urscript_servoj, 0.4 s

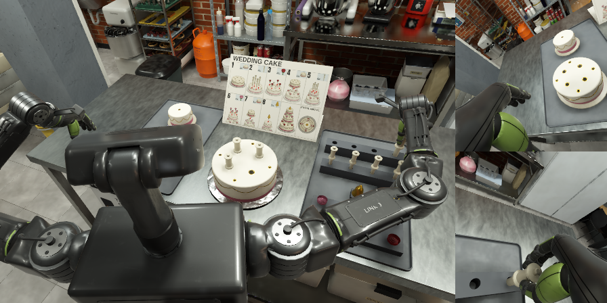R joints 87 72 -81 55 63 -65 39, 506 -696 128, 0 0 -100, 62 -79 0, 15, tips 15 31 124, 24 61 126, 6 60 125, -9 40 59, -21 40 54. L joints 95 77 -66 115 81 -87 37, 442 346 252, -1 0 -100, -100 1 1, 96, tips 15 12 123, 21 -106 124, 4 -106 125, -13 -107 122, -28 -104 102. Torso joints 444. Base. Camera -220 -146 826, 71 5 -70, 1 -100 -7
servoj([1.5223, 1.2625, -1.4087, 0.9656, 1.1023, -1.1320, 0.6738]) # right
rq_move(216) # right
set_thumb([0.015, 0.031, 0.124]) # right
set_index([0.024, 0.061, 0.126]) # right
set_middle([0.006, 0.060, 0.125]) # right
set_ring([-0.009, 0.040, 0.059]) # right
set_little([-0.021, 0.040, 0.054]) # right
servoj([1.6589, 1.3395, -1.1530, 2.0131, 1.4118, -1.5125, 0.6465]) # left
rq_move(0) # left
set_thumb([0.015, 0.012, 0.123]) # left
set_index([0.021, -0.106, 0.124]) # left
set_middle([0.004, -0.106, 0.125]) # left
set_ring([-0.013, -0.107, 0.122]) # left
set_little([-0.028, -0.104, 0.102]) # left
set_torso([0.444])
set_base([0.000, 0.000, 0.0000])

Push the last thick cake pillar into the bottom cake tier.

servoj([1.6861, 1.2502, -1.3996, 0.9758, 1.0727, -1.2871, 0.6137]) # right
rq_move(254) # right
set_thumb([0.016, 0.042, 0.121]) # right
set_index([0.023, 0.055, 0.124]) # right
set_middle([0.006, 0.054, 0.123]) # right
set_ring([-0.010, 0.042, 0.057]) # right
set_little([-0.021, 0.041, 0.052]) # right
servoj([1.6265, 1.3391, -1.1200, 2.0159, 1.4061, -1.5165, 0.6461]) # left
set_torso([0.446])
set_base([0.000, 0.000, 0.0002])
